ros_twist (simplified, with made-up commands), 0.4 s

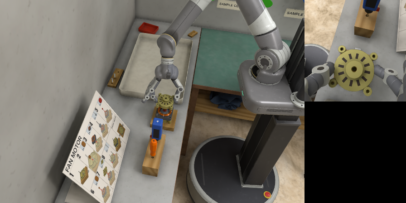R 510 45 164, -1 50 -87, 100 1 0, 73, tips 0 -51 176, 30 103 173, 0 45 178, -30 94 176. Camera 572 1062 1255, 0 -67 -74, -100 -4 3

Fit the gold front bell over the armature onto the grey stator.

twist: {linear: {x: 0.000, y: 0.000, z: -0.010}, angular: {x: 0.00, y: 0.00, z: 0.00}}
gripper: {position: 0.058}
thumb: {thumb_x: 0.000, thumb_y: 0.000, thumb_z: 0.000}
index: {index_x: 0.000, index_y: 0.000, index_z: 0.000}
middle: {middle_x: 0.000, middle_y: 0.000, middle_z: 0.000}
ring: {ring_x: 0.000, ring_y: 0.000, ring_z: 0.000}
